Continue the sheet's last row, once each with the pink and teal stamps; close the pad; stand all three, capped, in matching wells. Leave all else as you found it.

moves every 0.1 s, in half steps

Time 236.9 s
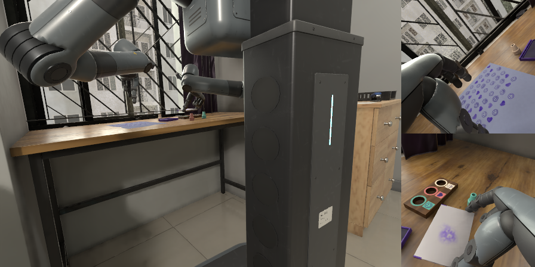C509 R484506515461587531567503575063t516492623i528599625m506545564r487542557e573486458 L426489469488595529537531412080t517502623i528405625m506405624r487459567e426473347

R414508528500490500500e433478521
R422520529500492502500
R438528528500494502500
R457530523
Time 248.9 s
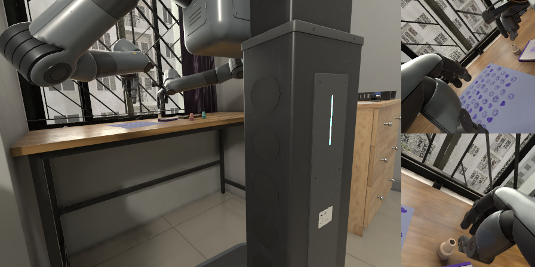C509 R440503536478595524460469586017t518532622i525566624m506566623r487540565e547461476 L426489469488595529537531412080t517502623i528405625m506405624r487459567e426473347

R492508507509468489500t499487503m500508502
R496514502509468489500
R498514500507474491500
hold
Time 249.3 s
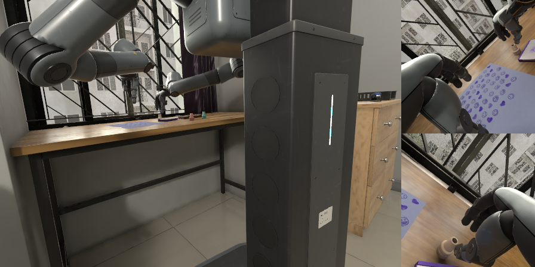C509 R439505537480595526441467574032t517523624i526571624m506571624r487540567e549460478 L426489469488595529537531412080t517502623i528405625m506405624r487459567e426473347

hold
hold
R498512494t500506500i500497500m500495500
R495524488
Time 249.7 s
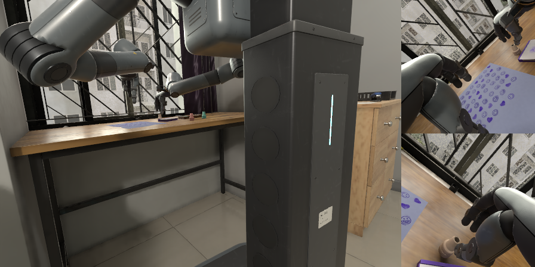C509 R439507536480595525441468574028t517525624i526570624m506569624r487540567e549460477 L426489469488595529537531412080t517502623i528405625m506405624r487459567e426473347

R495530488t500506500i500496500m500495500e493508492
R497528492t500505500i500497500m500495500e496504494
R500520496t500504500i500497500m500495500
R502510500t500504500i500497500m500495500
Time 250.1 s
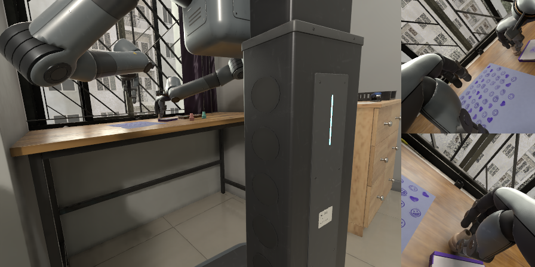C509 R438512535480595525442468574018t517531624i525566624m506563624r487540567e547462476 L426489469488595529537531412080t517502623i528405625m506405624r487459567e426473347

R500504500t500504500i500497500m500495500
Rt500504500i500497500m500495500
Rt500499500i500496500m500499500
Rt500499500m500501500
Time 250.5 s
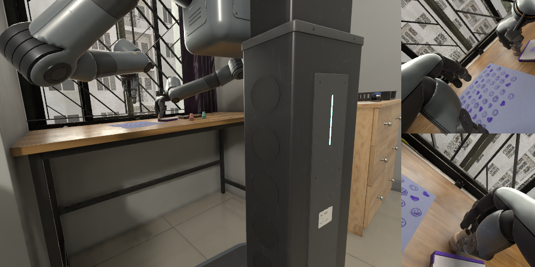C509 R438512535480595525441467574012t517532624i525563624m506560625r487540567e547462476 L426489469488595529537531412080t517502623i528405625m506405624r487459567e426473347

Rt500506499i500499500m500497499
Rt501515495i500497498m500493497r500500497
Rt501516495m500492497
R500496500t502515495i500494498m500492497r500500497
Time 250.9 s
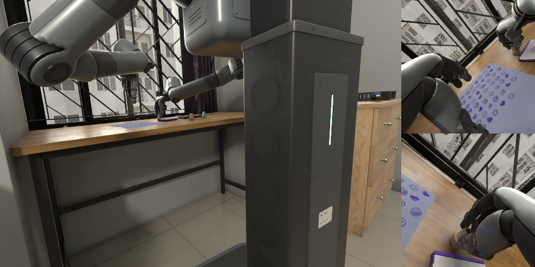C509 R438512535480595525441468574008t517536623i525564624m506558624r487540564e547462476 L426489469488595529537531412080t517502623i528405625m506405624r487459567e426473347

R502472500t501514495i499492498m500492497r500500497
R508448503m500493497r500500497
R531448518500500502500r500500497
R558464534502500502500r500500497
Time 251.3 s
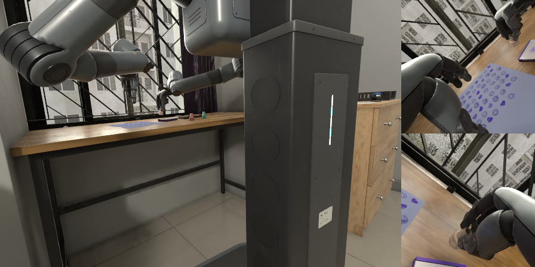C509 R443503537479594526442467574007t517536623i525563624m506558624r487540561e552460479 L426489469488595529537531413080t517502623i528405625m506405624r487459567e426473347

R577484545502500504500t502515495i499492498m500493497e574494525
R583494548t501514495r500501497
R587500548502500504500t502516494i499491497m500492496
R585500546t501514495i499492498m500493497 L500500500
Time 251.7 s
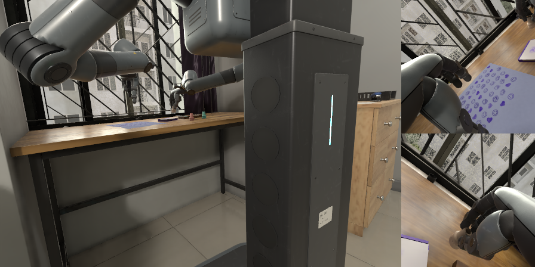C509 R461502548477593528443464574007t517536623i525563624m506557624r487541558e568459483 L426489469488595529537531412080t517502623i528405625m506405624r487459567e426473347

R585502548502500504500t502515495r500501499
R585500548502500504500e566488503
R587500548502500504500t501514495r500501499
R585500548r500501499
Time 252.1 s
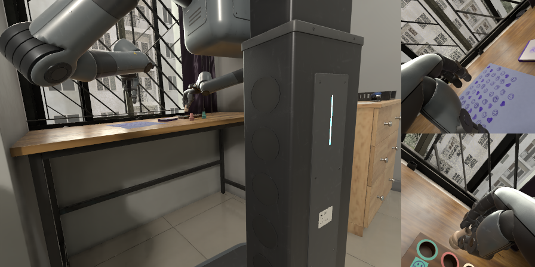C509 R480502559474592529444461573007t517536623i525563624m506557624r486542557e583457483 L426489469488595529537531412080t517502623i528405625m506405624r487459567e426473347

R577502545502500504500
R569502539
R550508529500500502500
R531512518500500502500
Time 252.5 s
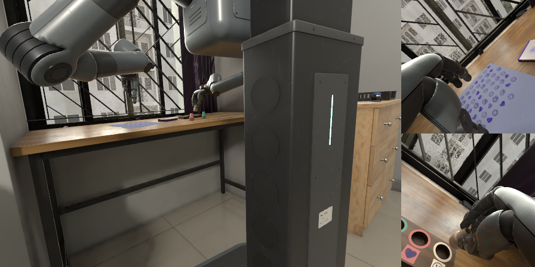C509 R493503566472591530444459572007t517536623i525563624m506557624r486543556e592456483 L426489469488595529537531412080t517502623i528405625m506405624r487459567e426473347

R515510509
hold
hold
R500500498
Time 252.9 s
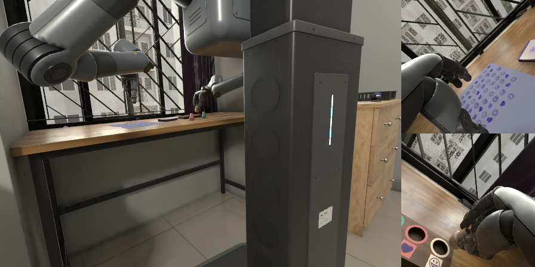C509 R494504567472591530445459572007t517536623i525563624m506557624r486543556e592456482 L426489469488595529537531412080t517502623i528405625m506405624r487459567e426473347

hold
Re497516492
Re493534484
R498500498e489544479
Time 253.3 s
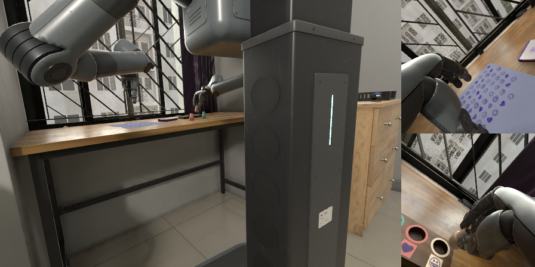C509 R494504567472591530445459572007t517536623i525563624m506557624r486543556e592460480 L426489469488595529537531412080t517502623i528405625m506405624r487459567e426473347

R498500498e484548475
Re480548473
Re476546472
Re470546470
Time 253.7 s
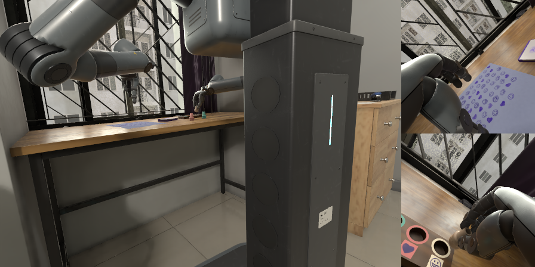C509 R494503567472591530445459572007t517536623i525563624m506557624r486543556e588470475 L426489469488595529537531412080t517502623i528405625m506405624r487459567e426474347

R500502498e468542468
Re479526479
hold
hold
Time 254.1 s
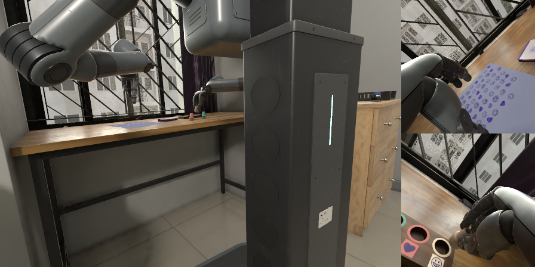C509 R494504567472591530445459572007t517536623i525563624m506557624r486543556e583476471 L426489469488595529537531412080t517502623i528405625m506405624r487459567e426473347

hold
hold
R491512485512500505500
R486522471523500510500
R490528475521500513500t502515495i499491497
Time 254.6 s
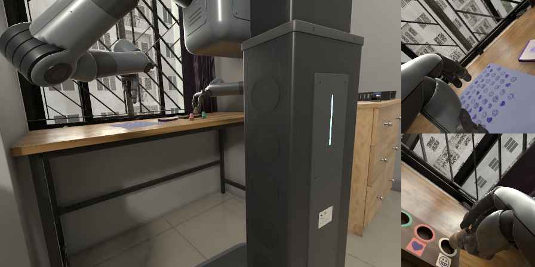C509 R492506564469587538447451569007t517536623i525563624m506557624r486543556e583481465 L426489469488595529537531412080t517502623i528405625m506405624r487459567e426473347

R499524486517500511500t502514495i499492497m500494497
R505518492
R506508494
R500500500489500493500
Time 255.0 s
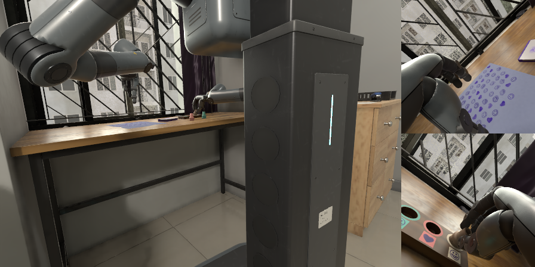C509 R493509562464582544449443565007t517536623i525563624m506557624r486543556e581486459 L426489469488595529537531412080t517502623i528405625m506405624r487459567e426473347

R494498506477500482500
R493498511470500478500t502515495i499491497m500493497
R493502511470500478500t502518494i499490497m500492497
R491504511473500480500t502520492i499489496m500491496
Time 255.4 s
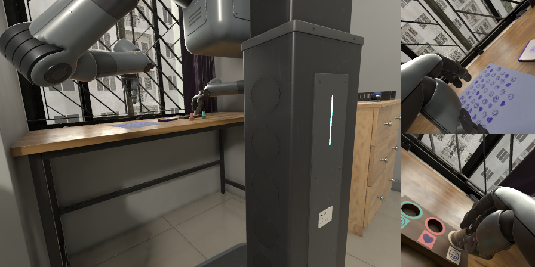C509 R492510564477594527442465574007t517536623i525563624m506557624r486543556e581476470 L426489469488595529537531412080t517502623i528405625m506405624r487459567e426473347

R493504511479500481500t502521492i499488496
R494502506487500489500i499487496m500490496
hold
Rt502514495i499491497m500493497
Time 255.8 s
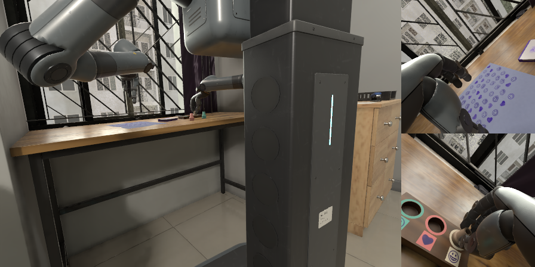C509 R491511565486598517440478577006t517537623i525562624m506556625r486543556e576471475 L426489469488595529537531412080t517502623i528405625m506405624r487459567e426473347

Rm500494497
Rt501511497i499493498m500495498
R500500500t500504499i500498499m500498499
Rt499500500i500501500m500501500
